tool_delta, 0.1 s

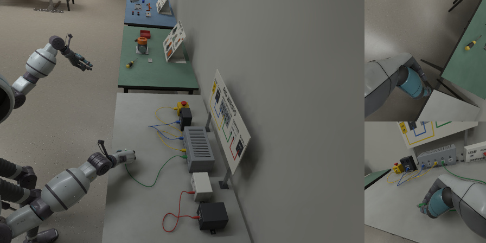R -171 1052 898, -11 67 73, 99 1 13, 0, tips 23 45 153, 24 70 155, 8 55 88. L -543 918 1551, 92 37 -10, 30 -86 -40, 10, tips 22 -36 153, 23 -80 155, 9 -54 93. Base. Camera 1885, 9 65 75, 99 -14 0

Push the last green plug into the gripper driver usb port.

R513511473500507512500t500507498i501494498m500500496 L500500500500500500501t500500500i500500500m500500500 B500500500
